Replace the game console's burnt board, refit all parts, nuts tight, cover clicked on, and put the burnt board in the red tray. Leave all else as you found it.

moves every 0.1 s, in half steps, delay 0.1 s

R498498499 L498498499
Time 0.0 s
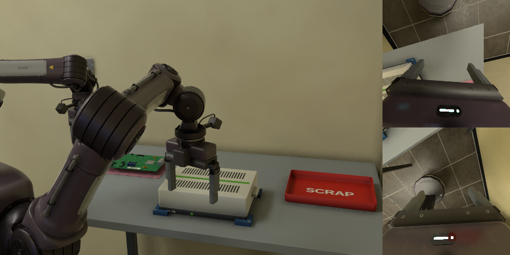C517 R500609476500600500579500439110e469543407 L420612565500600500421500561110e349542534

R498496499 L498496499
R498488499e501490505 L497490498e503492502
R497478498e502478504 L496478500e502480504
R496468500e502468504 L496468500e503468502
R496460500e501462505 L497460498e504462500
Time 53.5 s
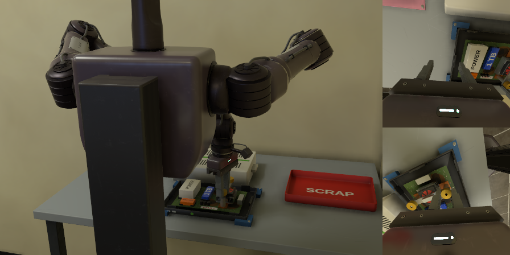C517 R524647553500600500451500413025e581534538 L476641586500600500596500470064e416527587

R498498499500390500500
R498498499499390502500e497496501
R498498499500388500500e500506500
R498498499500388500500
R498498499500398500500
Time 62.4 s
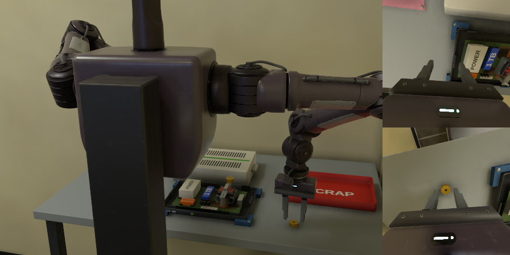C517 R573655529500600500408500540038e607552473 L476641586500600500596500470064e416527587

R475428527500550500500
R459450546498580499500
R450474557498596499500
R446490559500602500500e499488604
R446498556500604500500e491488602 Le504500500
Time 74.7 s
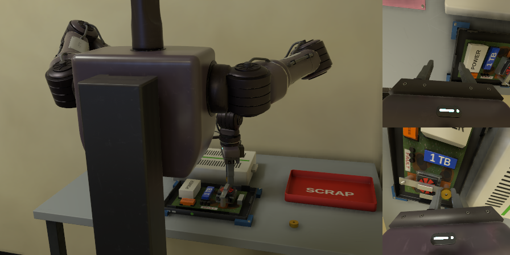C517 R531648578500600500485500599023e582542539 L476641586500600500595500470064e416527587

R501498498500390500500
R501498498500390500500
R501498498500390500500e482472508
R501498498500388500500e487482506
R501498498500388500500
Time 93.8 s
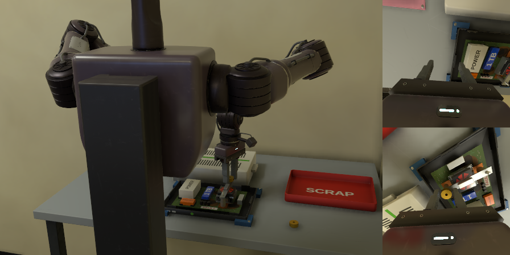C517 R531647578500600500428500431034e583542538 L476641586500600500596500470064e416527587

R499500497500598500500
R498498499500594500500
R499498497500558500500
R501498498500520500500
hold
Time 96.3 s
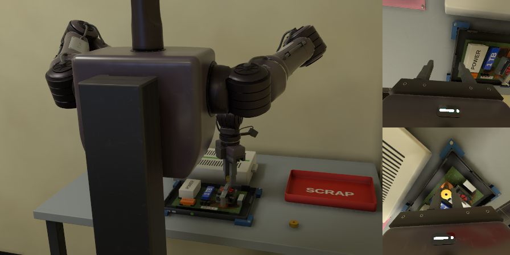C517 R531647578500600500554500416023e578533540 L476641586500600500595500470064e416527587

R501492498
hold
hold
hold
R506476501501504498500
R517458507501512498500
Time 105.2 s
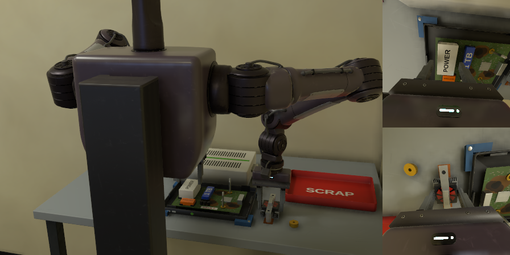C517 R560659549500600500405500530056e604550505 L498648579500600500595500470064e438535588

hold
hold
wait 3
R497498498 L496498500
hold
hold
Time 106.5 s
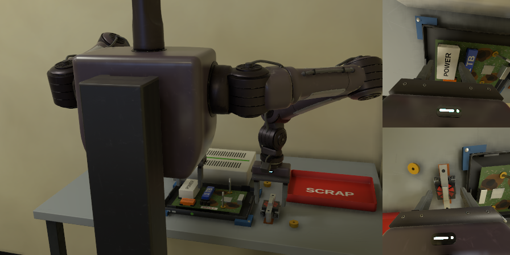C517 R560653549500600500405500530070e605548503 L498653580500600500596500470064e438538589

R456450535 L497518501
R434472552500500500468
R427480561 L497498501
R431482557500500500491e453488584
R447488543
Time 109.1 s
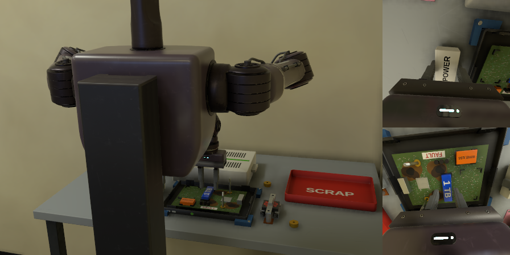C517 R513652576500600500405500530037e573550546 L467660589500600500595500470049e406548588

hold
L501498498
hold
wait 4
R502500497 L502498497
hold
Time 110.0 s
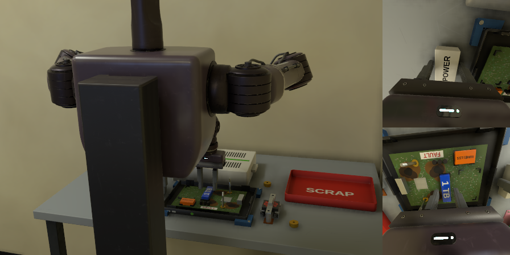C517 R513653576500600500404500530037e572551547 L467661589500600499596500471063e406549588

L502498497
hold
hold
R499510497
R500520496
R500520496
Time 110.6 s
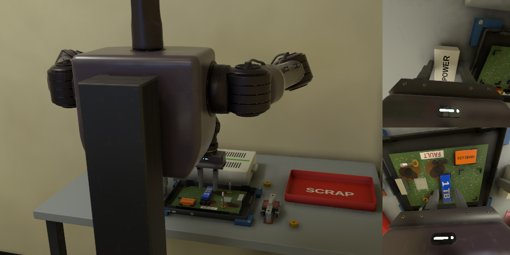C517 R513654576500600500404500530037e572551547 L467661589500600499596500471063e406549588

R501516498
R501510498
hold
hold
R499498497500502500478
hold
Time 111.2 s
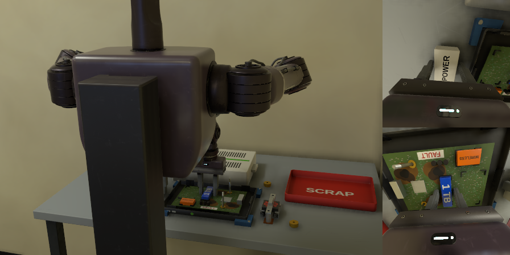C517 R513658575500600500404500530037e572554547 L467661589500600499596500471063e406549588

hold
hold
hold
hold
hold
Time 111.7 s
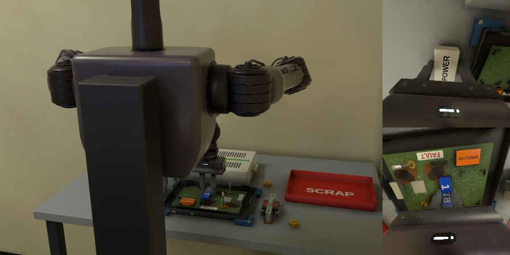C517 R513658575500600500405500530022e572554547 L467661589500600499596500471063e406549588

R501498498500500500491
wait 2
R501476498
R502452497 L501496498
R514434492 L501476498
R531428486 L503456495502496501496
R555444477e545460464 L516448481502474501500
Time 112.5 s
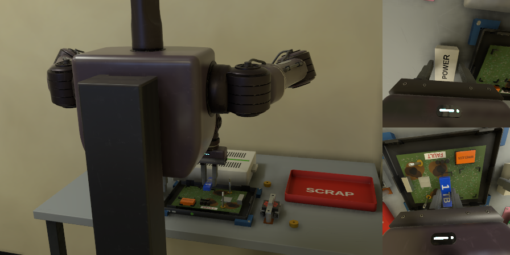C517 R515647575500600500405500530022e574549545 L468657589500600500596500471063e406548588

R578470467 L531454467500448500490
R591488463 L544472457500424500500
R595496461500498500500 L555490447500406500489e548524512
R595500461 L558500441500400500500e561528511
R594500463 L555500442500398500494e563530507
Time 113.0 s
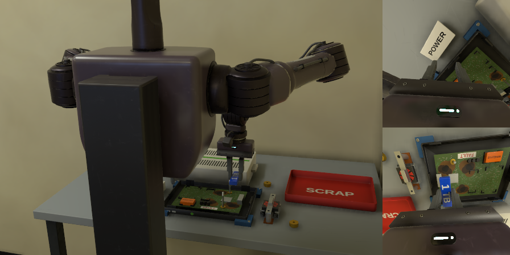C517 R537641566499600500405499530022e591542529 L478649579500600500594500534047e411548589

R592498462 L554498441500398500500e567520505
R591498461 L551500444500404500500e571510502
R592500462 L545506452500422500500e564516498
R592500462 L538508460500442500500e555506498
R589504464 L526510471500468500500e546494497
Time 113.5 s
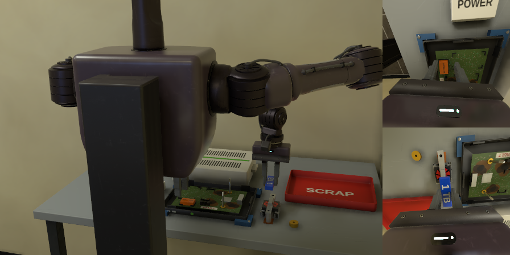C517 R564641556499600500404499530022e604542505 L492650564500600500538500592041e428554590

R582516467 L516514481500490500497e533500496
R558540476 L506508490e515502498
R531566486
R510572494e502530513
R501566498e496530519
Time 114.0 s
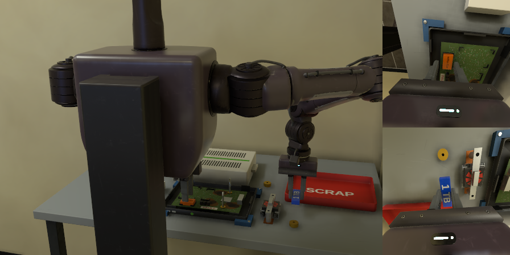C517 R580652549500600500404500530022e607546490 L496653560500600500530500595038e436553590

R497550498
R497530498501500498514
R497514498
L497500498
R498502499
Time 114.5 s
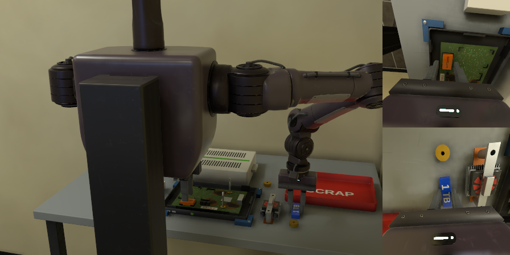C517 R580662549500600500404500530022e607551494 L496652560500600500530500595038e436553590

hold
hold
hold
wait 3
R496496500 L496500500
hold
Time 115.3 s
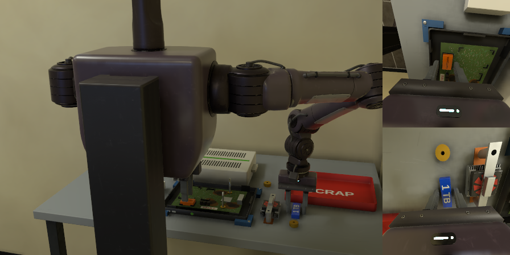C517 R580662549500600500404500530036e607551494 L496653561500600500530500595038e435553590

L496500500
hold
hold
R496476500 L500506500
R493452500 L501514503
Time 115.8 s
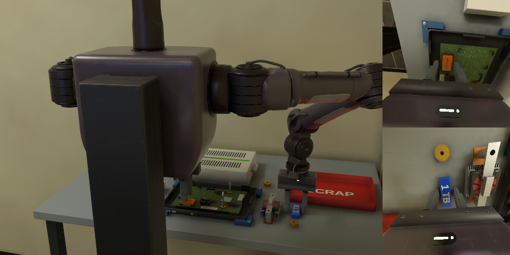C517 R580662549500600500404500530036e607551494 L495653561500600500530500595038e435554590

R479436504 L499518502
R459434511500500500497 L498516499500500500479
R433454519
R413478525
R402494528e476496591
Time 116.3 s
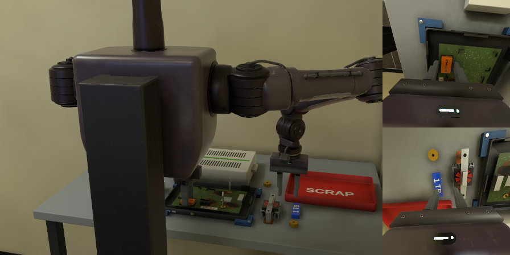C517 R571648552500600500404500530036e607548495 L496657561499600500530500595038e436556590

R402498528500500500497e469496596
R405498527e463500590
R411500524e462506580
R433508519e468512562
R456516511e477512542 L498500499501500498491
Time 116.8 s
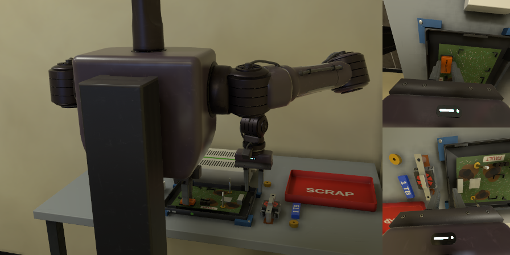C517 R546648560501600500404500530030e598548519 L496657561500600500530500595025e436556590

R471522506e483512529
R480520502 L498500496500500500500
R489510503
hold
L498500499
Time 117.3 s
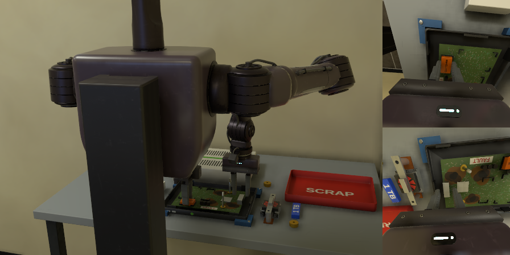C517 R539652562500600500405500530030e594550526 L496657561500600500530500595025e436556590

hold
hold
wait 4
R499512497 L498474499
R499524497500502500500 L491452499
R498526499 L459454506
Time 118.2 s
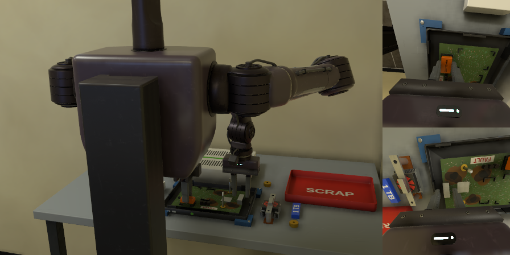C517 R539654562500600500405500530030e594551526 L496653562500600500530500596025e435555590

R498520499500500500478 L424470511e421472507
R497510498 L401484514e402476500
L391496515e393486492
L393504516e389494483
L404514513e398502477
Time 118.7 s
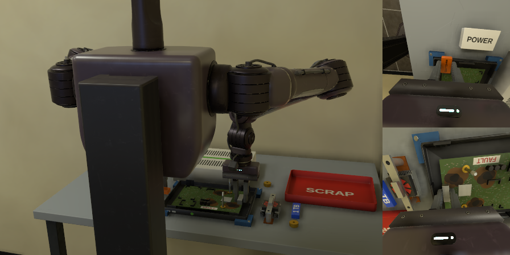C517 R539658562500600500405500530015e593553527 L473648565500600500530500595025e414548590

L437540509e439516482
L473562503e484530495
R501500498 L494556499
L501536498500500500513
L501518498
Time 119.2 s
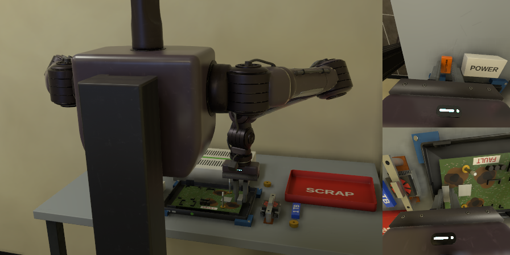C517 R539658562500600500405500530015e593553527 L462660567500600500530500595025e400553586

hold
hold
hold
hold
hold
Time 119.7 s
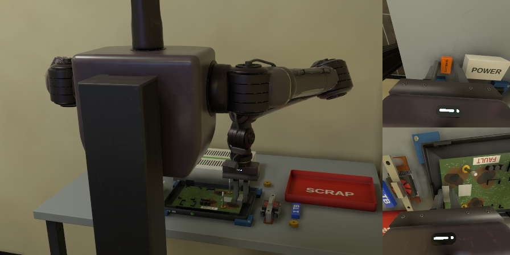C517 R539658562500600500405500530015e593553527 L462661567500600500530500596038e400555586

hold
hold
hold
L501498498
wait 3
R498480499 L499476497
R498460499 L501452503500502500500
R498448499 L503442523500516500500
R499446497 L503448546500532500500
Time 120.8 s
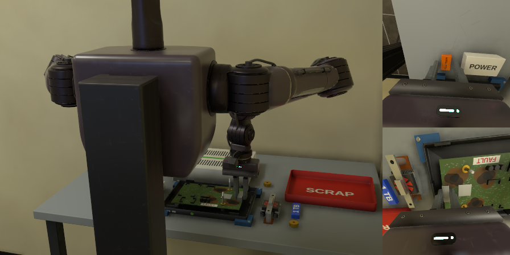C517 R539654563501600500405501530015e593551527 L462656568500600500530500595038e399552586

R499446497 L505468575500548500500e497462498
R503448499 L507490595500558500497
R520452502 L509498603500564500500
R542460504 L509500603500566500500
R570476507e526484453 L508500600503566499500
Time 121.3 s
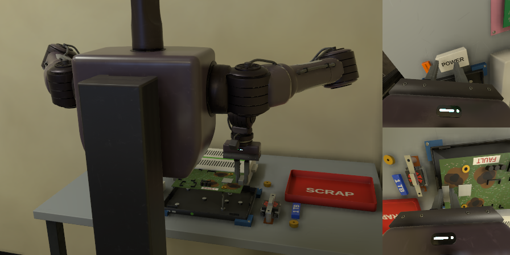C517 R540640563501600500405501530015e596545523 L464649589500600499569501572038e399544586

R593492508e528490445 L507498602503566499500e541482510
R602498509e526498444 L507496602501566498500
R602500512502502501500e520500451 L509498603501568498496
R601500511 L509498603502568501500e556506512
R601498511 L507498602502564501500e558520511
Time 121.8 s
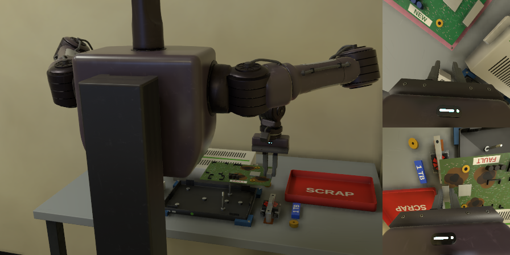C517 R565637566500600500405500530015e603543508 L466649617500600499598500517031e410540589

R599496510 L504500591501558498500e555526509
R599496510500502500500 L502502578501548498500e557530506
R598496511 L503504558501528498500e548530505
R601498511 L500506535502510501500e536530505
R598496511 L497502517
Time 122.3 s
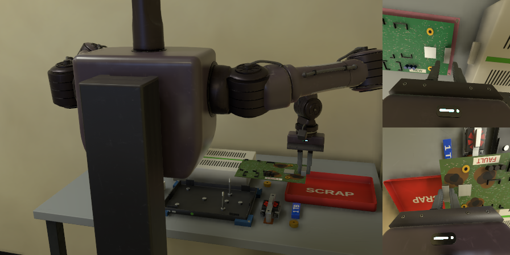C517 R593638569500600500405500531015e605543500 L468650641500600499596500471031e423546591

R598498511
R598496511 L497498498501500498500
R596496510501502498500
R587500510
R572504508
